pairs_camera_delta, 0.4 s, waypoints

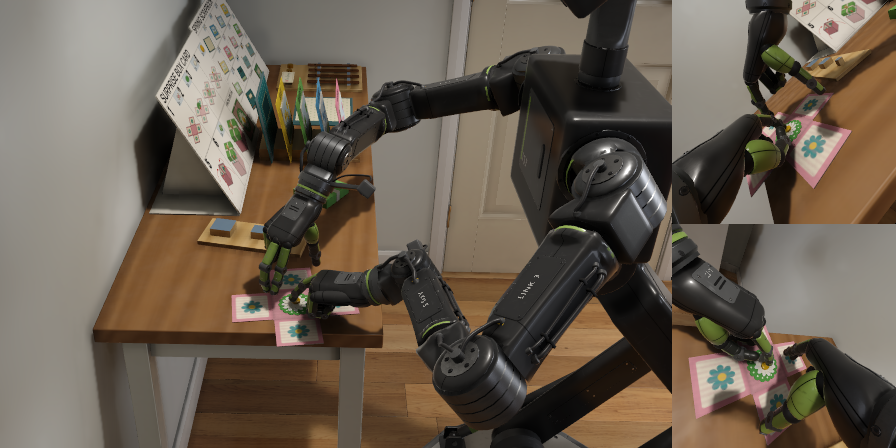R -75 88 1365, -4 87 49, -65 36 -68, 96, tips 16 -12 123, 23 105 124, 6 106 125, -10 40 66, -22 39 60. L -29 162 1325, -35 72 59, 87 49 -9, 0, tips 33 -78 95, 28 -105 123, 5 -40 64, -10 -38 58, -22 -37 55. Base. Camera 1626, 2 -85 -52

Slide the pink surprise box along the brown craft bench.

R: position x=+5 y=+0 z=+0 thumb thumb_x=+0 thumb_y=+0 thumb_z=+0 index index_x=+0 index_y=+0 index_z=+0 middle middle_x=+1 middle_y=+0 middle_z=+0 ring ring_x=+0 ring_y=+0 ring_z=-1 little little_x=+0 little_y=+0 little_z=+0 | L: position x=+6 y=+8 z=+4 rotation rx=-0.3 ry=+0.1 rz=-0.5 thumb thumb_x=+0 thumb_y=+0 thumb_z=+0 index index_x=+0 index_y=+0 index_z=+0 middle middle_x=+0 middle_y=+0 middle_z=+0 ring ring_x=+0 ring_y=+0 ring_z=+0 little little_x=+1 little_y=+0 little_z=+0 | base forward=+0 left=+0 turn_left=+0.0
